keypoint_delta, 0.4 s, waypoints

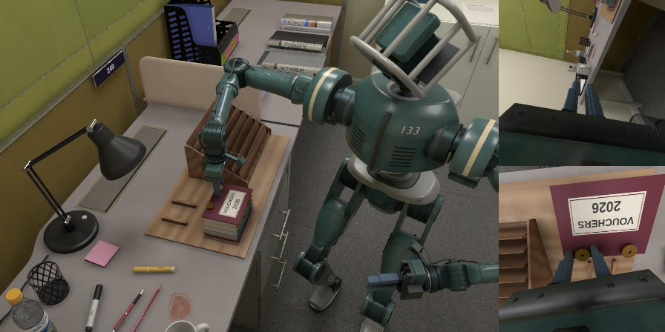R -115 930 936, 0 100 0, -15 0 -99, 33. L 293 917 572, -100 8 -2, 8 100 0, 13. Base. Camera 1047, -1 67 74, 100 2 0

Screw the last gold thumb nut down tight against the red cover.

R500500499456500488544500516 L500500500 B500500500
